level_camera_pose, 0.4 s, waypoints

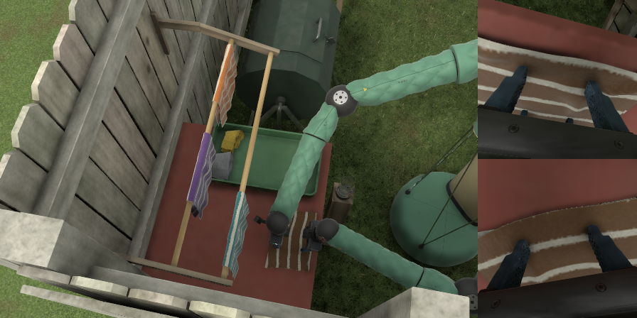R 14 1805 458, 0 100 0, 20 0 98, 72. L 123 1803 441, -34 94 7, -19 0 -98, 72. Base. Camera 1820, -7 91 41, 100 8 0
R504951364500600500520500598072 L531951360466594507481500402072 B500500500

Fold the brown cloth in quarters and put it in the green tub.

R504952365500600500520500598062 L531951360467594506481500402063
